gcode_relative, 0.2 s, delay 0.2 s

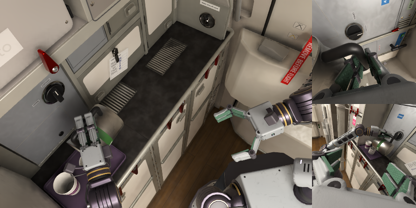R 189 224 264, -9 92 -37, 100 10 0, 112. L 315 613 263, 98 17 12, -12 -5 99, 17. Camera -32 418 906, 49 -3 -87, -16 -98 -6

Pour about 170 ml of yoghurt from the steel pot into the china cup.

T2 G91 G1 X-1.5 Y0.6 Z0.8 A-0.2 B-0.1 C0.0 S0.0
